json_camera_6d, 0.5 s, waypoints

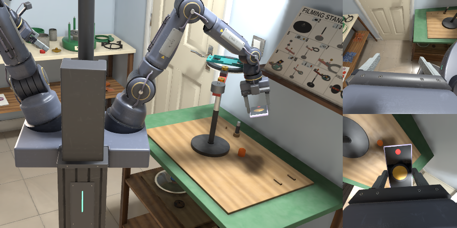R 352 -22 1614, 23 91 35, 96 -14 -25, 69. L -553 -307 1690, 47 38 80, 54 59 -60, 110. Base. Camera 1717, 10 -89 -44
{"right": {"position": [0.352, -0.022, 1.614], "rotation": [0.174, -0.392, 0.903, 0.958, -0.144, -0.248], "gripper": 0.069}, "left": {"position": [-0.553, -0.307, 1.690], "rotation": [0.697, -0.714, -0.066, 0.543, 0.586, -0.601], "gripper": 0.110}, "base": [0.000, 0.000, 0.000]}

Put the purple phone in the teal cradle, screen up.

{"right": {"position": [0.306, -0.176, 1.621], "rotation": [-0.350, -0.472, 0.809, 0.929, -0.285, 0.236], "gripper": 0.059}, "left": {"position": [-0.553, -0.307, 1.690], "rotation": [0.696, -0.715, -0.067, 0.543, 0.586, -0.602], "gripper": 0.110}, "base": [0.000, 0.000, 0.000]}
